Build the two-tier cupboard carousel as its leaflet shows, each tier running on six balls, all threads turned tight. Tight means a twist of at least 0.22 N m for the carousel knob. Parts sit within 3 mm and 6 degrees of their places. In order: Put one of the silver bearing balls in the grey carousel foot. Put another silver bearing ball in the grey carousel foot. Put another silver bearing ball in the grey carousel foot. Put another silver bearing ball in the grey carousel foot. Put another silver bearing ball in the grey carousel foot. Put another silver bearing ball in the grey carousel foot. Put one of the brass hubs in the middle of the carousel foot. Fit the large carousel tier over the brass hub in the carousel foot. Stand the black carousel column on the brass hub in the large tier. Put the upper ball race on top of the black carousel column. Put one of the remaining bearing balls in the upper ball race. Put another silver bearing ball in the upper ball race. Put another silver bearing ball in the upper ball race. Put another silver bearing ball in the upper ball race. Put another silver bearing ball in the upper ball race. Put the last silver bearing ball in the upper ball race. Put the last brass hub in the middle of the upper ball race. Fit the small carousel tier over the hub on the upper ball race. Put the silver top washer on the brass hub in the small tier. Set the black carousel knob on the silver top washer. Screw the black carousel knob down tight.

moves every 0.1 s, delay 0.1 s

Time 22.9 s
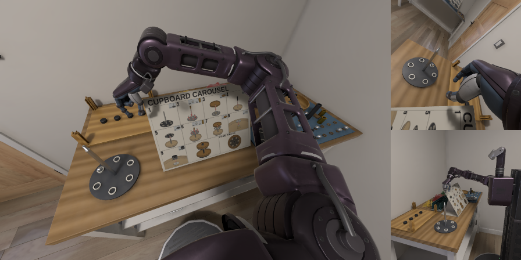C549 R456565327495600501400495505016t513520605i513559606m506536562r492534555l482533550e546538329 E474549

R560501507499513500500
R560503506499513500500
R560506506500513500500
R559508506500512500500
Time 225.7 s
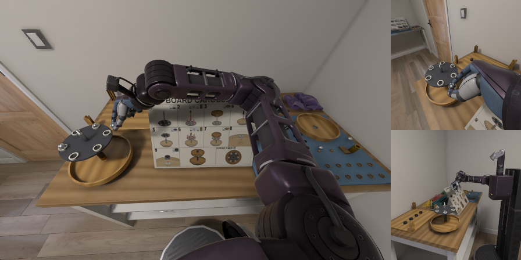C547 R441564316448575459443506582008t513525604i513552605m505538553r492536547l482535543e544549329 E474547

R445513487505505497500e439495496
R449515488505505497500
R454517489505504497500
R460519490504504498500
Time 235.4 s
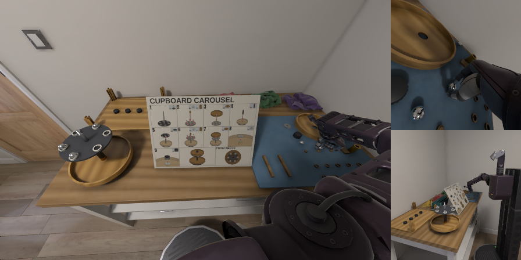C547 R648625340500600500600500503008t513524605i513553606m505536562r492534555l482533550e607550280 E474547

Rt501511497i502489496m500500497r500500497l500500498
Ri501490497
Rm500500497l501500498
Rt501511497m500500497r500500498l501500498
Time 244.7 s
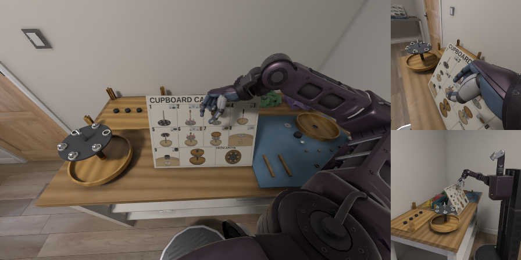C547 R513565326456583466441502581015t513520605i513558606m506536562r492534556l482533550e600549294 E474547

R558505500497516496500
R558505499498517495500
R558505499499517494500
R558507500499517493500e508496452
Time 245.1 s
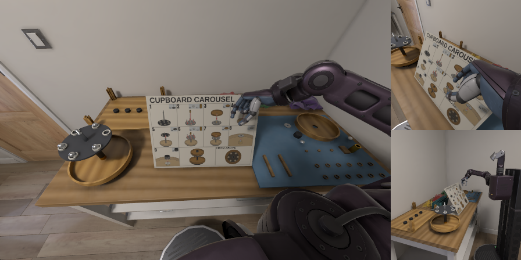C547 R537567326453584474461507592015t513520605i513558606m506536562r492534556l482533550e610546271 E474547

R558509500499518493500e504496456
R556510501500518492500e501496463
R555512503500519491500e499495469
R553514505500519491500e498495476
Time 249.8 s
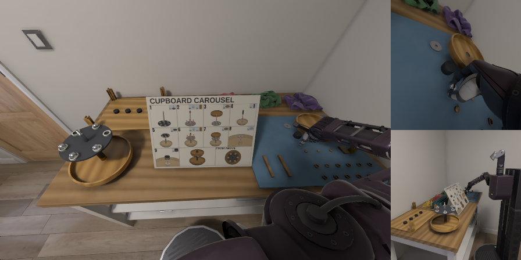C547 R631625348500600500574500567007t513524604i514551605m506536559r492534553l482533548e609547273 E474547

R493483503500498500500e501499495
R485474509500495502500i501489496m500500497r500500498l500500498e501498493
R474468515501491503500e501500496
R464464521501488505500t502511497r500500498l500500498
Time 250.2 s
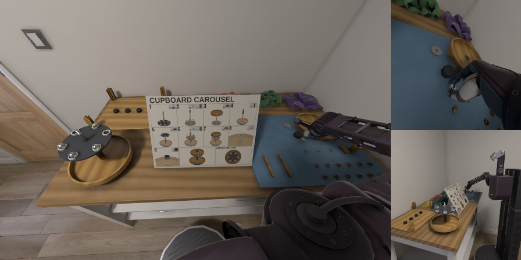C547 R627617350498600500571501570007t512524604i513551606m506536556r492534551l483533546e610546271 E474547

R458464524501486505500m500501498r500500498
R455467524501485506500
R454468524501485506500
R454469523501485506500
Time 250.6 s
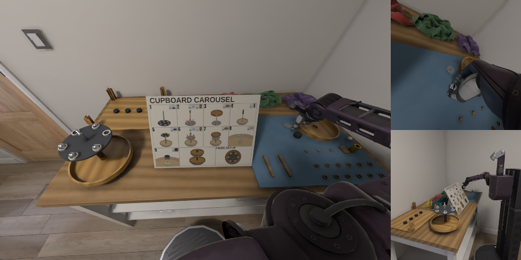C547 R613605358492600500559504581008t513524604i513551605m506537554r492533549l483533544e609546272 E474547

R453470523501485506500
R452472522501485507500
R450473521502485507500
R449473520502485507500
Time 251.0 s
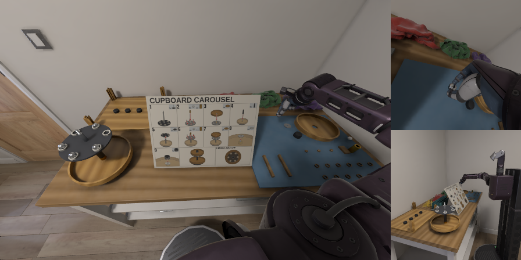C547 R594593367484599499540507591008t513524604i513551605m506537553r492533549l483533544e607548280 E474547

R448474518502485507500
R447476515502486507500
R446478512503487507500
R445479510503487507500
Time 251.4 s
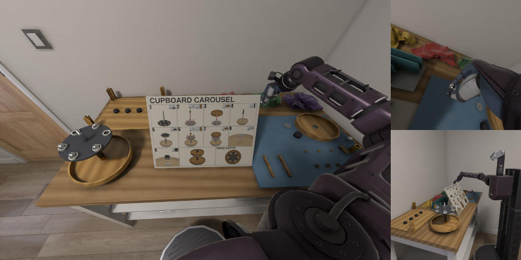C547 R574583374475597497520508598008t513524604i513551605m506537553r492533549l483533544e603550289 E474547

R444480507503488507500
R442482505504488507500
R442485502504489507500
R441486499503489507500
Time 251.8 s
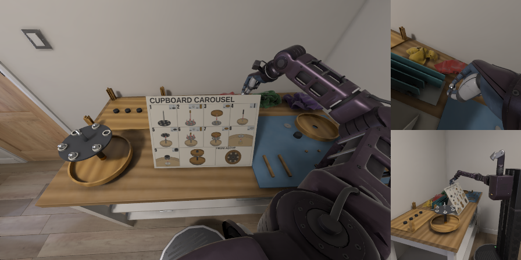C547 R551575378467594497502504600008t513524604i513551605m506537553r492533549l483533544e597551298 E474547

R441486496503490506500
R441487494503491505500
R442487492503491505500
R442487491503491505500
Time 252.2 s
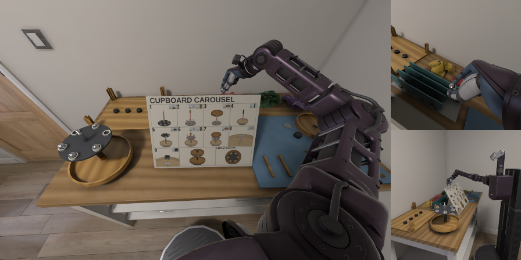C547 R528570377460591495488500599008t513524604i513551605m506537553r492533549l483533544e590552307 E474547

R442486490503491505500
R442484490502491505500
R443483490501491504500
R443482490501491504500
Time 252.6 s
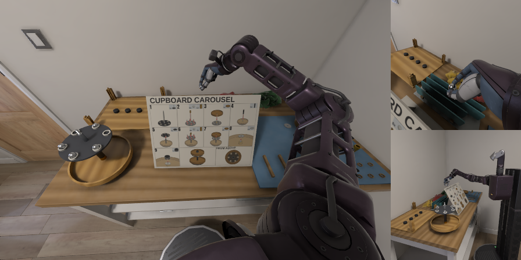C547 R505564373455589493476495597008t513524604i513551605m506537553r492533549l483533544e580553315 E474547

R443482490501491503500
R443482489501491503500
R442483488500491503500
R443487487499492502500
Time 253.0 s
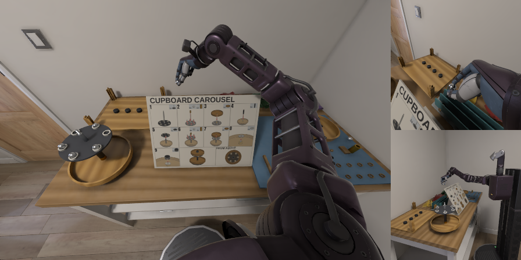C547 R482557369452587488464493593008t513524604i513551605m506537553r492533549l483533544e564552324 E474547

R443490486499493502500t500511498m500501499r499501499l500501499
R442495484499493502500
R442499482499494502500
R443504480499494501500
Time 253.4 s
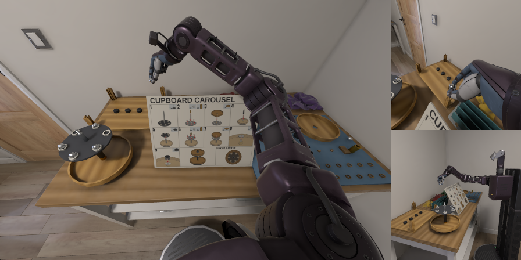C547 R459553364451585481454494589008t513524605i513550605m506538553r492534548l482533544e546550329 E474547

R444508478499495501500
R445512477499496501500
R447516477499496501500
R448519477499497501500
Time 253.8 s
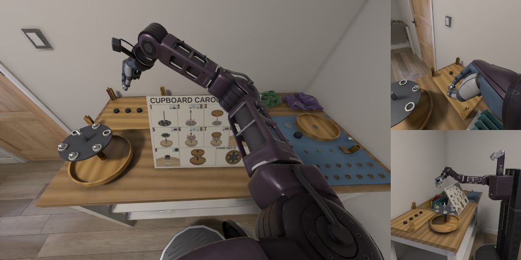C547 R434557355452584475447495585008t512524605i513550605m506538553r491534548l482534543e524551329 E474547

R449521476498498500500
R451523475498498500500
R454524476499498500500t502512496i502490497r500501499l500501500
R458523478499498500500e472488490
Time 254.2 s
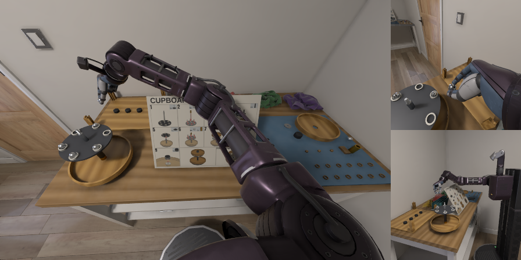C547 R416565347453584471444498583008t512524605i513550605m506538553r491534548l482534543e512554326 E474547

R462522480e475488489
R467520483e474496488
R470522484499499500500
R474519486
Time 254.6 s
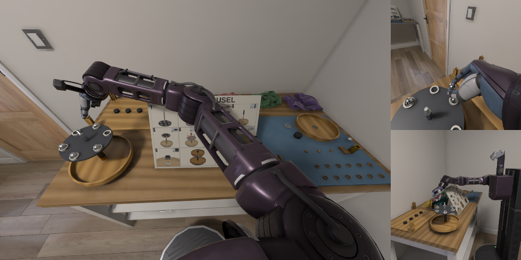C547 R401574339454583469443499582008t513525604i514551606m506538553r492535547l482535543e500552322 E474547

R478518487
R483516490e485502490
R487515492e489499492
R492513495500500500500t500505499i500494499r500501500e493497495
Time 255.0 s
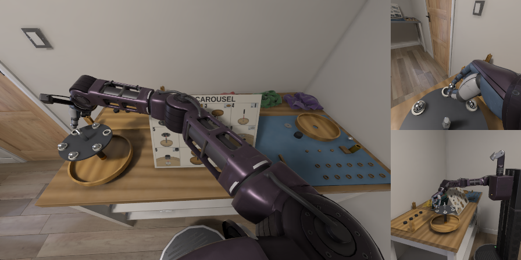C547 R391582334455583468442500581008t513525604i514551606m506538553r492535547l482535543e492554316 E474547

R496512497t500499500i500499500r500500499
R499508498t500498500i500502500r500499500
R500503499t500496500i500504500r500499500
Rt500495500i500508499m500500502r500500501l500500501
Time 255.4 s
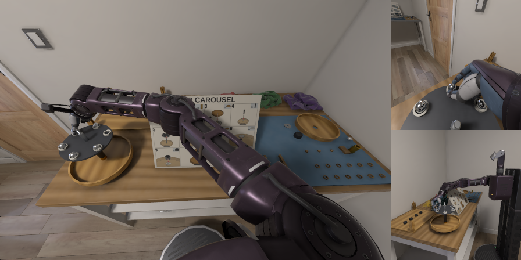C547 R389587333455583468442500581011t513522604i513553606m506538552r492535547l482535543e490555315 E474547

Rt500496500m500499506r500500503l500499503
Rt500499500i500504499m500498506r500499506
Ri499500500m499499506l501499505
Rm499500504
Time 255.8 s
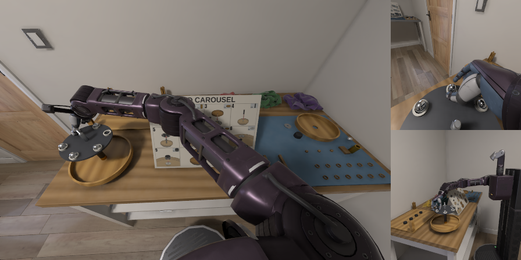C547 R389587333455583468442500581017t513519604i513559605m506537557r492534550l482534545e489555315 E474547

R501500498m500500503r500500502l500499503
Rm500500502r500500502
R501500498l500500501
R501499498m500500501
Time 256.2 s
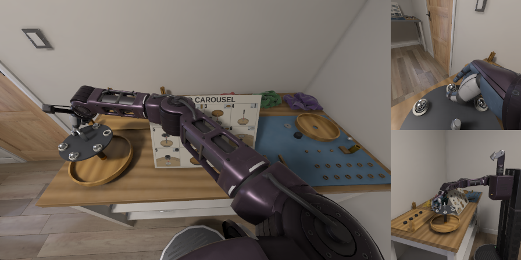C547 R389587333455583468442500581016t513520604i512559605m505537561r492533554l482533549e490555315 E474547

hold
hold
R502488499
R506476500499499500500e506485505
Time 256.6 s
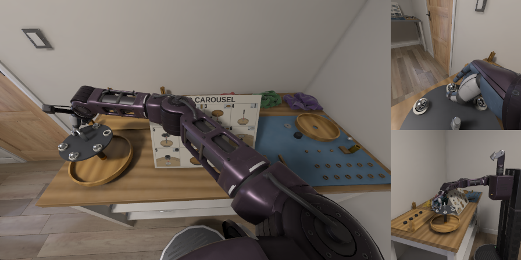C547 R390587333455583468442500581016t513520604i512559605m505536562r492533555l482533550e490555315 E474547

R518465502498498501500
R531462504497497501500
R542464506497497501500
R549467507496496501500e547487521
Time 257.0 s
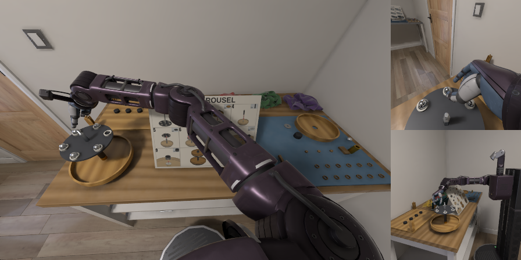C547 R398574334455582464440501580016t513520604i512559605m505536562r492533555l482533550e501548322 E474547

R553472507496496501500e551490519
R555475506496497502500e552494516
R556478505496498502500e555496512
R557481505496498502500
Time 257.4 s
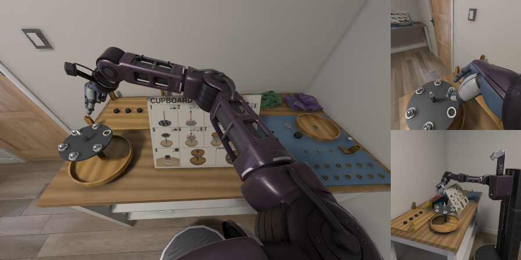C547 R416564336454579459437503577016t513520604i512559605m505536562r492533555l482533550e517545327 E474547

R557484504497499502500
R558485503497500502500
R559487501497502502500
R560489500497503502500
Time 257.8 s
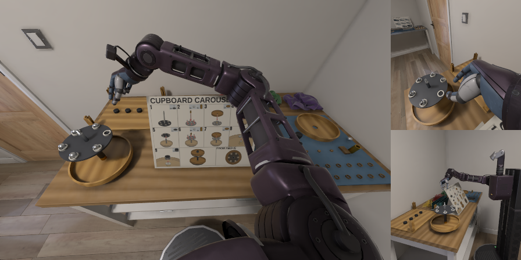C547 R439557339452576456436504577016t513520604i512559605m505536562r492533555l482533550e538545330 E474547

R560492499497504503500
R560494497497506503500
R561496496498508502500e559502477
R560497495498509502500e557500472
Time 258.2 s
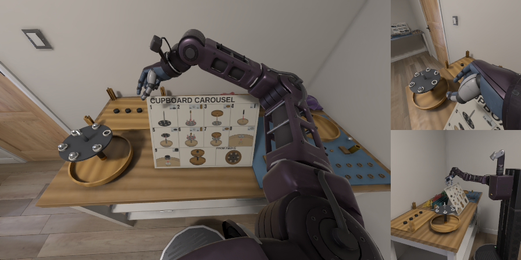C547 R463553339446572457441504581016t513520604i512559605m505536562r492533555l482533550e561547325 E474547

R560499493498510502500
R560501492497511502500
R560503492497513501500
R560504492497514501500
